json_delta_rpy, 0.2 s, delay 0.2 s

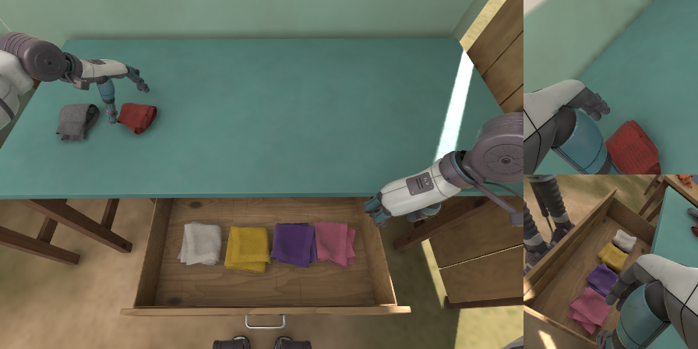R 379 -306 887, 1 -25 -97, 1 97 -25, 43, tips 21 26 153, 30 90 154, 6 90 154. L 745 401 877, 0 -1 -100, -91 42 -1, 119, tips 21 14 151, 30 -130 153, 6 -130 155. Base. Head 0 60. Camera 176 0 1438, 50 0 -87, 0 -100 0

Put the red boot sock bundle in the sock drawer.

{"left": {"position": {"x": 0.1, "y": 0.1, "z": -7.1}, "rotation": {"roll": 0.2, "pitch": 0.0, "yaw": 0.3}}}
